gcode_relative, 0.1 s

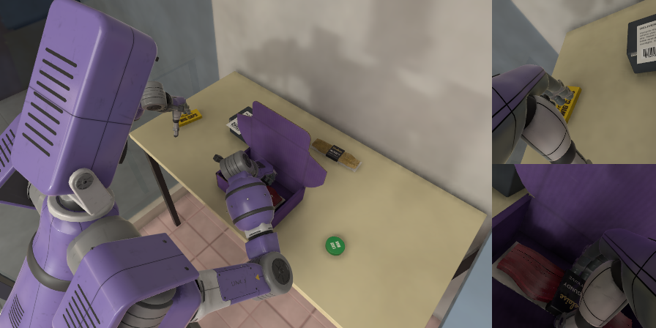R 527 8 60, -1 0 -100, 100 4 -1, 49, tips 15 13 125, 21 77 125, 4 77 125, -13 77 121. L 470 340 151, 0 0 -100, -82 -57 0, 96, tips 15 12 123, 21 -106 124, 4 -106 125, -13 -107 122. Base. Camera 102 -414 893, 42 47 -77, 73 -68 -2

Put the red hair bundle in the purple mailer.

T1 G91 G1 X0.3 Y0.0 Z-10.6 A0.0 B0.0 C0.0 S34.2
T1 M100 (thumb) -0.5 -3.5 1.0
T1 M100 (index) 0.2 2.0 0.9
T1 M100 (middle) 0.1 1.0 1.0
